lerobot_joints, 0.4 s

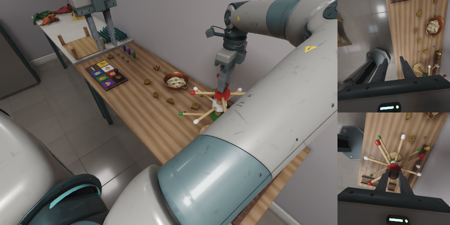R joints 118 27 -125 83 -62 73 144, 685 -201 343, 0 0 -100, 99 -17 0, 33. L joints 128 42 -104 108 120 -93 136, 521 211 498, 0 0 -100, 95 -31 0, 44. Torso joints 762. Base. Camera 113 -325 803, 56 39 -74, 52 -85 -5
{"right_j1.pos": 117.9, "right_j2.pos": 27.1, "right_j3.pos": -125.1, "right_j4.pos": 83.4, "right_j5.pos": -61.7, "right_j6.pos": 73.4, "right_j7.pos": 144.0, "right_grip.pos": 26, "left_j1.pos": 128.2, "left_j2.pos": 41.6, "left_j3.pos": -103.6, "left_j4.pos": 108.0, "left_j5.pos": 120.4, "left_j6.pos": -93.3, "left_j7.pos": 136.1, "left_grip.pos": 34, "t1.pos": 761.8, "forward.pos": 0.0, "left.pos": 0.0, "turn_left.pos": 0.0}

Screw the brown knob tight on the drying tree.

{"right_j1.pos": 114.9, "right_j2.pos": 28.7, "right_j3.pos": -119.3, "right_j4.pos": 83.3, "right_j5.pos": -65.9, "right_j6.pos": 77.2, "right_j7.pos": 106.3, "right_grip.pos": 38, "left_j1.pos": 128.2, "left_j2.pos": 41.6, "left_j3.pos": -103.6, "left_j4.pos": 108.1, "left_j5.pos": 120.4, "left_j6.pos": -93.2, "left_j7.pos": 136.1, "left_grip.pos": 34, "t1.pos": 762.0, "forward.pos": -0.3, "left.pos": -0.1, "turn_left.pos": 0.0}
